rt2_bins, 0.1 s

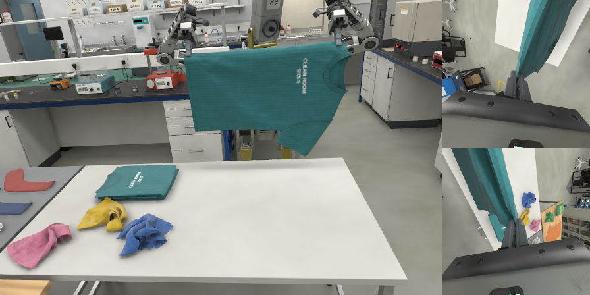R 357 -325 1357, 57 1 -82, 82 1 57, 3. L 348 307 1356, 58 1 -82, -82 -1 -58, 4. Base. Camera 1773 -7 1571, -90 -13 -42, -11 99 -8

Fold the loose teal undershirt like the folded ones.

0 128 128 128 128 128 128 253 128 128 128 128 128 128 254 128 128 128
